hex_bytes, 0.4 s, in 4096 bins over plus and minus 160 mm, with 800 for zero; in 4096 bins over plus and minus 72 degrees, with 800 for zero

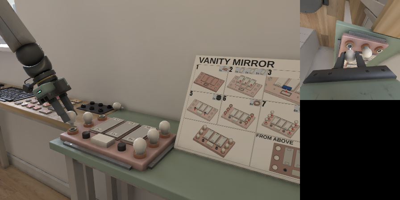R -264 260 666, 47 88 -10, 21 0 98, 33. Base. Camera 1061, 0 30 95, 100 1 0

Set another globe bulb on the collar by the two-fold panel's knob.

80F7F981F8077FB7EDBF8800800800
